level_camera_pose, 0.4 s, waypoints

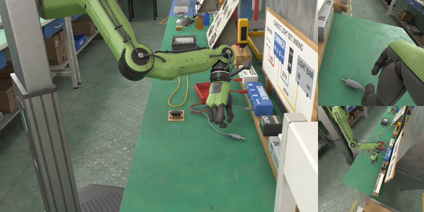R 179 515 937, 20 96 -18, -51 -6 -86, 10, tips 17 29 106, 17 65 108, 6 44 74, -10 40 66. Base. Camera 553, -3 42 91, 100 6 0
R545629484520596482449494414010t500500500i500500500m500500500r500500500 B500500500

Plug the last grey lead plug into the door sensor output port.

R550637481522596486452498412010i500501500r500500499
